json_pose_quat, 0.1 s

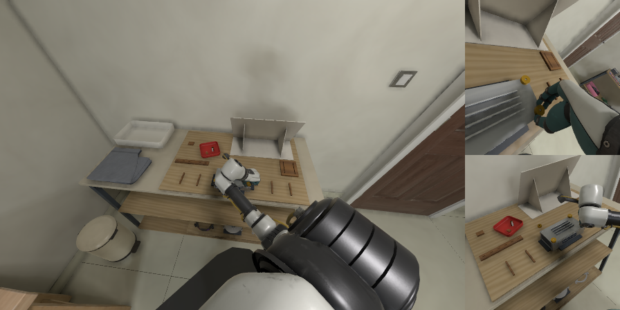R 360 -412 79, 0 0 -100, -18 -98 0, 19, tips 14 28 124, 24 63 126, 6 61 124, -10 43 56, -22 42 51. Base. Head -39 45. Camera 54 -55 760, 55 -44 -71, -63 -78 0
{"arm": {"position": [0.360, -0.412, 0.079], "rotation": [0.001, 0.996, -0.089, -0.001], "gripper": 0.019, "thumb": [0.014, 0.028, 0.124], "index": [0.024, 0.063, 0.126], "middle": [0.006, 0.061, 0.124], "ring": [-0.010, 0.043, 0.056], "little": [-0.022, 0.042, 0.051]}, "base": [0.000, 0.000, 0.000], "head": [-0.681, 0.792]}

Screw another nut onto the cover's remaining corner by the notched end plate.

{"arm": {"position": [0.358, -0.412, 0.079], "rotation": [0.000, 0.987, 0.159, -0.001], "gripper": 0.030, "thumb": [0.015, 0.022, 0.123], "index": [0.024, 0.070, 0.125], "middle": [0.006, 0.069, 0.124], "ring": [-0.010, 0.042, 0.058], "little": [-0.022, 0.041, 0.052]}}
